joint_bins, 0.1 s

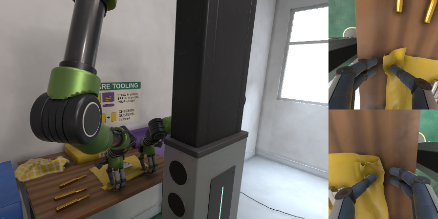R joints -54 -25 97 -40 -54 -107, 261 -67 862, 0 0 -100, -100 0 0, 26, tips 0 -22 145, 12 21 146, -12 21 146. L joints -50 -31 101 -41 -49 -108, 244 111 862, 0 0 -100, 100 0 0, 26, tips 0 22 145, 12 -21 146, -12 -21 147. Torso joints 839. Base. Camera -428 457 1344, 73 -66 -21, -66 -75 4

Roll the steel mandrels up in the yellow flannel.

131 126 135 131 126 121 53 128 128 128 128 128 128 128 128 128 132 126 134 132 127 120 53 128 128 128 128 128 128 128 128 128 128 128 128 128
